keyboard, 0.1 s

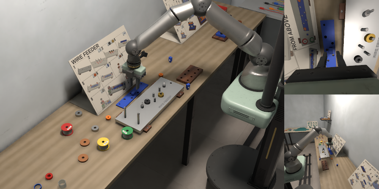R -43 1135 1476, 0 100 0, 85 0 -53, 30. Base. Camera 1201, 0 63 78, 100 0 0

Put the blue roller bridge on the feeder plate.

> f1 w1
